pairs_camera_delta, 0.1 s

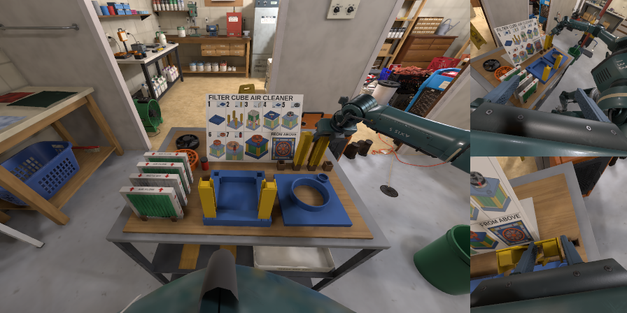R 335 -68 646, 2 29 96, 100 2 -2, 47. L -357 -45 175, 76 14 63, 46 58 -68, 110. Base. Head -4 41. Camera 546, 0 -75 -66

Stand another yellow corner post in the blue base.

R: position x=+1 y=+2 z=+2 rotation rx=+0.1 ry=+0.0 rz=+0.0 | L: position x=+0 y=+0 z=+0 | base forward=+0 left=+0 turn_left=+0.0
